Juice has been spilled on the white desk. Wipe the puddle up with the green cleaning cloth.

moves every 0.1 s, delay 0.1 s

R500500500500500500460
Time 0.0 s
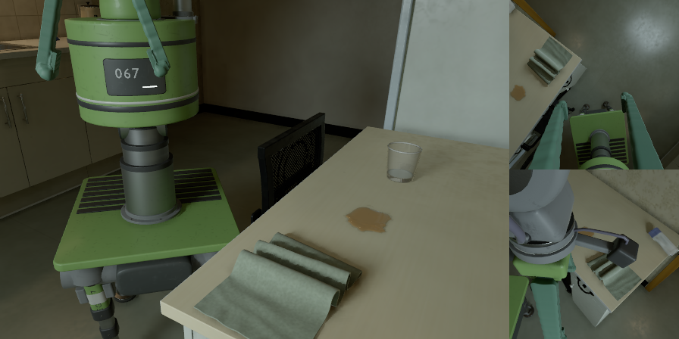C523 R443526404500600500403500477140e429379475

R504503498500499500460
R511507496500497500460
R520512492500495500500
R528517489500492500462
R534522487500490500500
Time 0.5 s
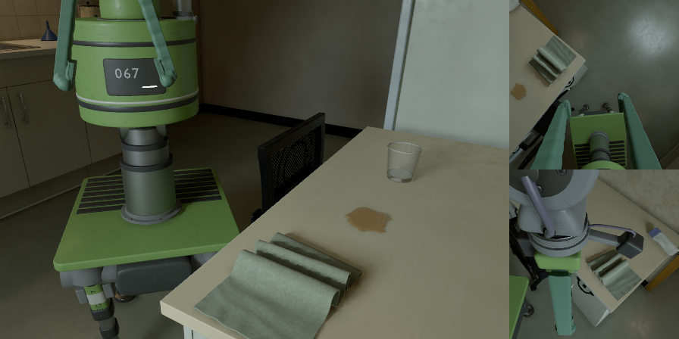C523 R451531401500600501405500469116e434383469

R539524484499489499500
R541525483499489499500
R541525484499488499500
R541525484499488499500
R541525483499488499500
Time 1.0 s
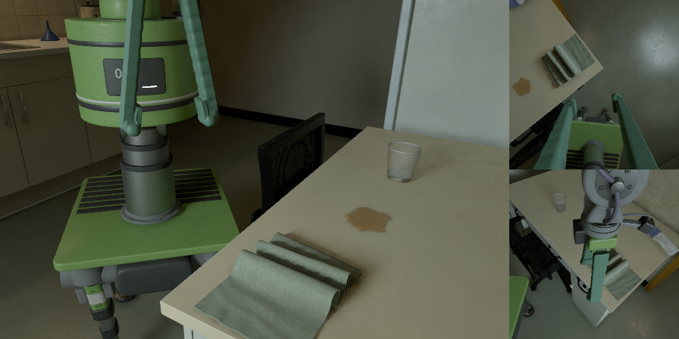C523 R473545392499600501414500450095e447397458

R541526483499489499500
R541526484499489499500
R540525484499488499500
R539525484499489499500
R538527484499489498500
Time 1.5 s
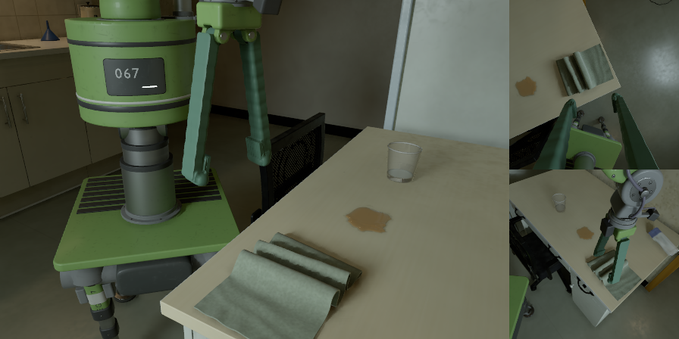C523 R495559383499600501426500432095e461416449

R535529486499490498500
R531529487499491499500
R528529489499492499500
R522525491498494499500
R514518493498496499500
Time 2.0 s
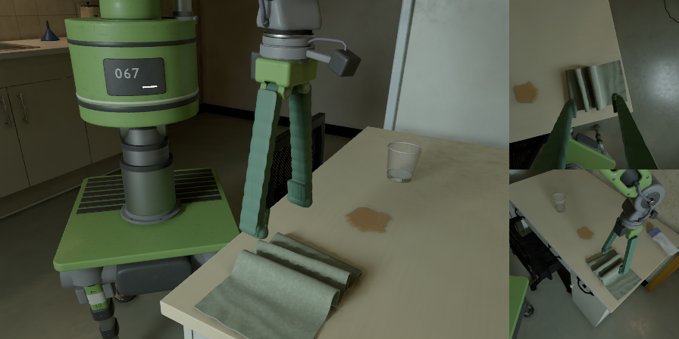C523 R511574377499600501438500421095e471438445

R508509496499497498500
R503504498
R501500499499500499500
R500500500
hold
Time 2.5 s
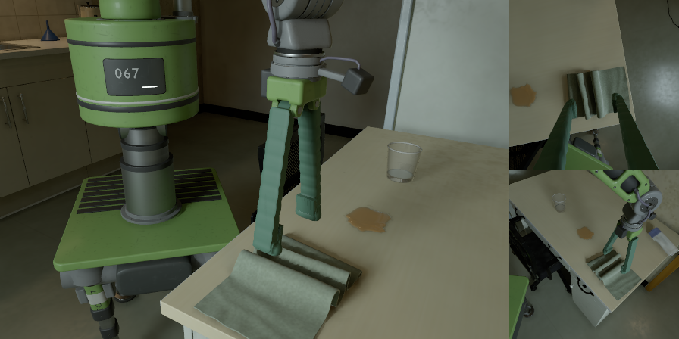C523 R513577376500600500441500420095e471440444

R500505500
R502512499
R504521499
R504527499
R504529499
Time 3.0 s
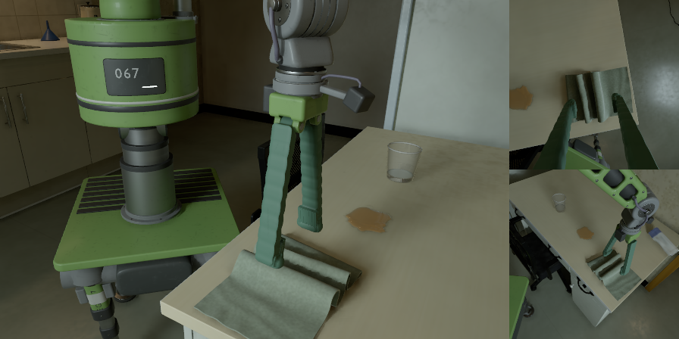C523 R514585375500600500440500420095e473448443

R503527499
R501524499
R500521499
R500517500
R500513500
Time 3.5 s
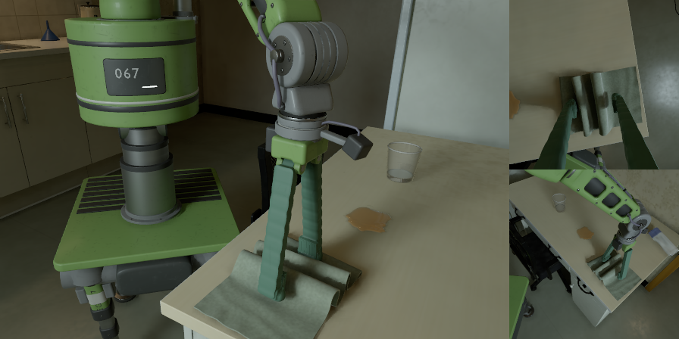C523 R515597375500600500440500420095e474459442

R500508500
hold
R500504500
hold
hold
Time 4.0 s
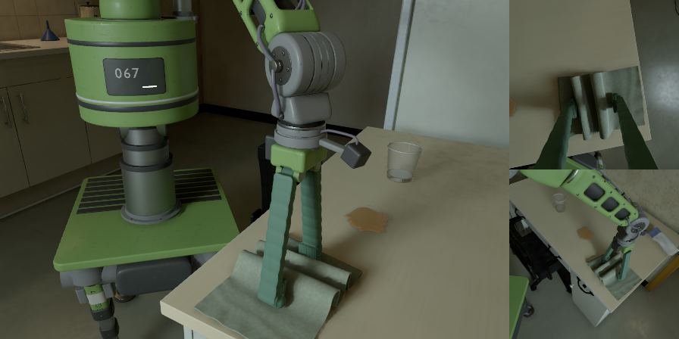C523 R515599375500600500440500420095e474460442

R500502500500499500460
R500501500500499500490
R500501501500500500490
R499501501500500500490
hold
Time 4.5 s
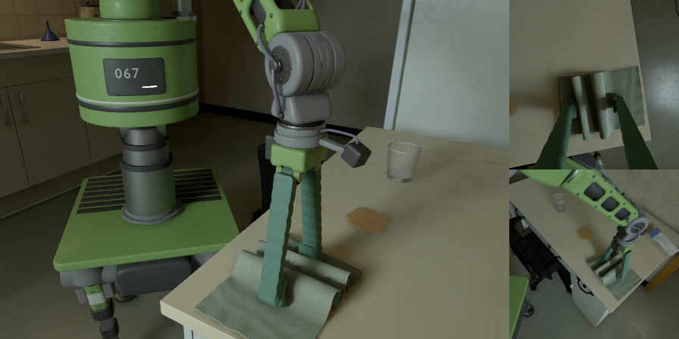C523 R515599375501600500441500419092e474460442

R499501500500500501490
R500501500500500501490
R500501501501500500490
R499501501500500500490
R499501500500501500490
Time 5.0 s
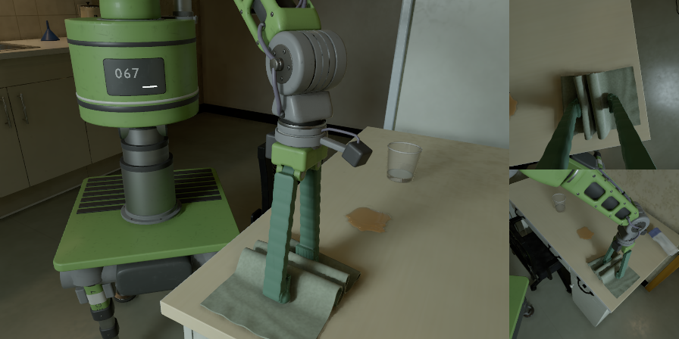C523 R515598375500600500441500419069e474460442

R500501501500501500490
R500501500500500500490
R500501500500500500490
R499501501500500500490
R499501501500500500490
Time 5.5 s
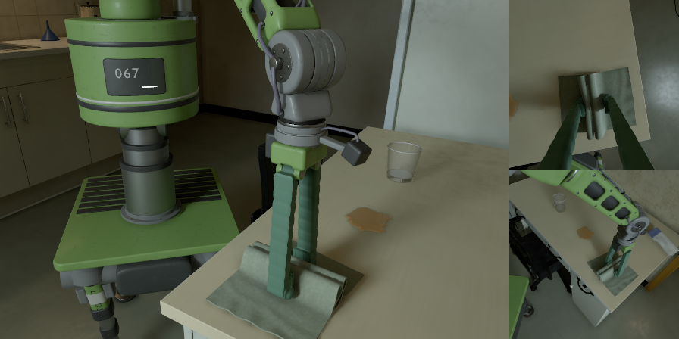C523 R515598375500600499441500419045e474459442

R499501501501500501490
R500501500501500501490
R500501500500500500490
R500501500500500500490
R500501500500500500490
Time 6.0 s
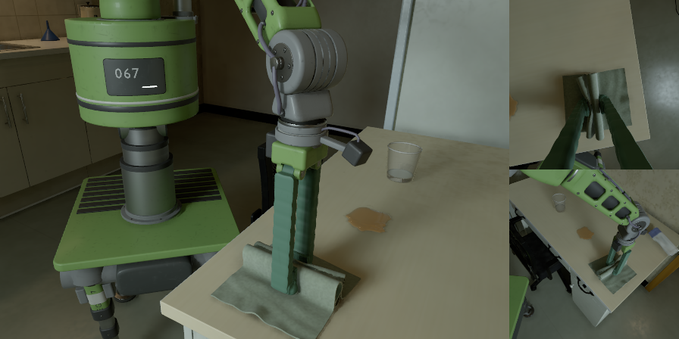C523 R515598375500600500441500419021e474460442

R500501500500500500490
R499501501500500500492
R500501500500500500494
R500501500500500500495
hold
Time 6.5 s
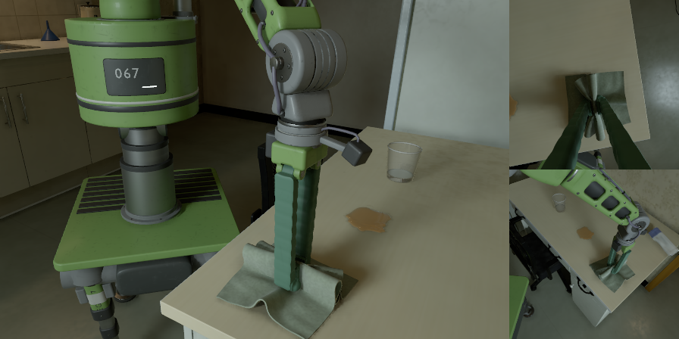C523 R515598375500600500441500419006e474460442

hold
R503493502
R506484504
R513476508
R519474512
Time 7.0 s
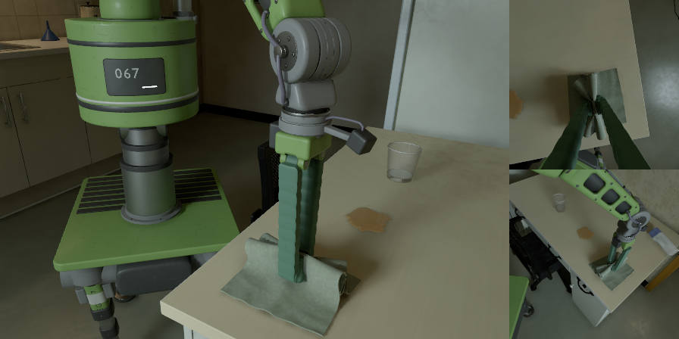C523 R518592377500600500441500419006e475454444

R529481518
R537490523
R542498526
R544502526
R542506527
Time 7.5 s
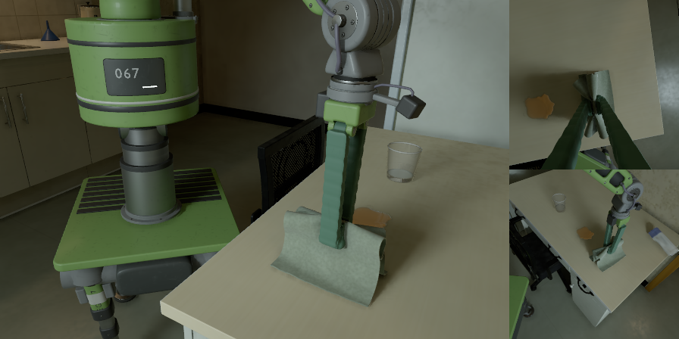C523 R538587389499600500441499419006e486453452

R540508527
R533512526
R526515523
R518515518
R511511512
